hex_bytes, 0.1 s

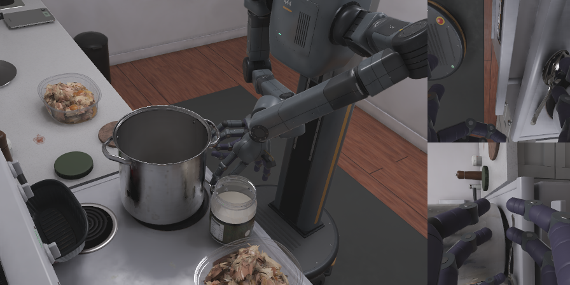R 62 949 1210, -95 25 -16, 23 96 14, 20, tips 22 -20 176, 22 19 176, -22 19 176, -22 -19 176. L 146 982 1084, -19 98 4, -81 -13 -57, 151, tips 22 88 176, 22 -88 176, -22 -88 176, -22 88 176. Camera 1006, 4 61 79, 100 -6 0

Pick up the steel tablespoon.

800800800800800800DDD8008008008008008008008008008008008007FC807822800800800000800800800800800800800800800800800800
